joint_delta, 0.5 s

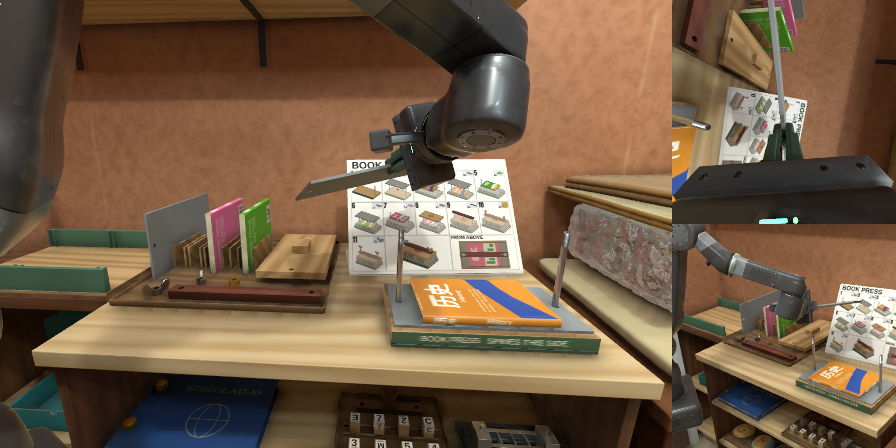R joints 31 33 78 75 73 -27, 614 -109 1075, 64 70 -33, 9 36 93, 4. Torso joints 412. Base. Camera 73 -326 1118, 83 51 -24, 52 -85 0

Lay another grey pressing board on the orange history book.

R649613499671546423496 B500500500
